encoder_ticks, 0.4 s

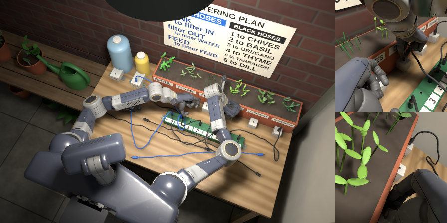R joints 29 79 -86 55 45 -96 118, 635 -327 926, 14 4 -99, 0 -100 -4, 0, tips 17 42 124, 24 51 125, 6 48 122, -10 42 58, -22 41 53. L joints 10 65 -69 75 69 -51 36, 530 -153 990, -25 -52 -82, -86 50 -5, 26, tips 16 -19 106, 16 -75 108, 6 -44 74, -10 -40 66, -22 -39 59. Torso joints 586. Base. Camera -105 -300 2372, 39 17 -91, 37 -93 -2
2379,2950,1064,2678,2556,954,3395,0,17,42,124,24,51,125,6,48,122,-10,42,58,-22,41,53,2163,2791,1265,2902,2832,1466,2455,26,16,-19,106,16,-75,108,6,-44,74,-10,-40,66,-22,-39,59,586,0,0,2048

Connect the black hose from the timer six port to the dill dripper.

2381,2951,1066,2679,2555,953,3394,0,16,45,123,23,49,125,6,53,124,-10,42,59,-21,41,53,2164,2790,1264,2905,2830,1467,2457,26,16,-19,106,16,-75,108,6,-44,74,-10,-40,66,-21,-39,59,586,0,0,2048
